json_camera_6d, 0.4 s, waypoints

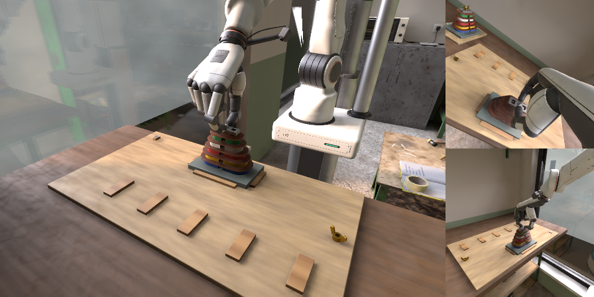R 6 -44 630, 3 89 45, -53 39 -75, 6, tips 25 46 155, 25 83 157, 9 64 89, -14 61 79, -31 59 72. Base. Camera 380, 1 -88 -47
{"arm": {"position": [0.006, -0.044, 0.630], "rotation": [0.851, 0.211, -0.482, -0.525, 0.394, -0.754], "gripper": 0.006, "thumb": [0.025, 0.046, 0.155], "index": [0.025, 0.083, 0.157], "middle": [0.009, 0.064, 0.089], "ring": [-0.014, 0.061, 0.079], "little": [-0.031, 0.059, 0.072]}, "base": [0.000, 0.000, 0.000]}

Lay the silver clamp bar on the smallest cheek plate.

{"arm": {"position": [0.006, -0.038, 0.634], "rotation": [0.851, 0.212, -0.481, -0.525, 0.392, -0.755], "gripper": 0.000, "thumb": [0.026, 0.055, 0.152], "index": [0.027, 0.076, 0.154], "middle": [0.009, 0.064, 0.089], "ring": [-0.014, 0.062, 0.079], "little": [-0.030, 0.059, 0.073]}, "base": [0.000, 0.001, 0.000]}
